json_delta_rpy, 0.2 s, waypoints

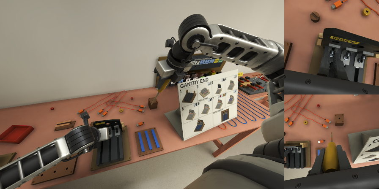R 386 -250 309, 37 0 -93, 0 -100 0, 25. L 413 58 77, 49 -9 -87, -18 -98 0, 10. Base. Camera 118 -35 537, 70 -31 -64, -41 -91 0

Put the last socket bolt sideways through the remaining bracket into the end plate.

{"right": {"position": {"x": -0.1, "y": 0.1, "z": 0.2}, "grip": 0.14}, "left": {"position": {"x": 4.1, "y": -0.7, "z": 0.0}, "grip": 0.07}}
